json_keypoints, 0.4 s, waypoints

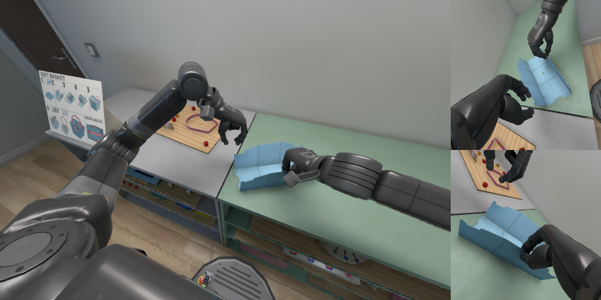R 435 -45 93, 14 8 -99, 85 50 16, 0, tips 14 40 124, 21 51 125, 6 51 125, -10 43 56, -22 41 51. L 441 152 163, -3 5 -100, -56 83 5, 22, tips 15 -28 124, 23 -66 126, 6 -65 125, -10 -40 66, -21 -39 60. Base. Head 22 44. Camera 94 30 509, 63 27 -73, 37 -93 -2
{"right": {"points": [417.9, -54.3, 211.4, 426.7, -50.1, 91.4, 443.8, -40.1, 94.6], "thumb": [14.1, 40.4, 123.9], "index": [20.9, 50.8, 125.3], "middle": [6.3, 51.1, 125.2], "ring": [-10.1, 43.0, 55.6], "little": [-21.8, 41.4, 50.7]}, "left": {"points": [444.6, 146.5, 283.3, 429.6, 169.5, 164.6, 453.0, 134.8, 162.4], "thumb": [14.6, -28.5, 124.2], "index": [23.4, -65.6, 125.6], "middle": [6.0, -65.2, 125.0], "ring": [-9.6, -39.8, 65.8], "little": [-21.4, -39.0, 59.6]}, "base": [0.0, 0.0, 0.000], "head": [0.378, 0.764]}

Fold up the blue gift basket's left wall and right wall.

{"right": {"points": [407.5, -20.0, 211.6, 418.1, -19.2, 91.7, 437.6, -16.6, 95.1], "thumb": [22.2, 68.1, 110.8], "index": [19.5, 36.9, 118.8], "middle": [4.8, 37.1, 116.5], "ring": [-10.4, 42.5, 55.6], "little": [-21.4, 41.4, 50.7]}, "left": {"points": [430.8, 165.9, 271.7, 411.8, 185.4, 153.0, 441.2, 155.6, 150.8], "thumb": [14.6, -28.6, 124.2], "index": [23.1, -64.9, 125.1], "middle": [6.0, -65.3, 125.0], "ring": [-9.6, -39.8, 66.0], "little": [-21.0, -39.0, 59.5]}}
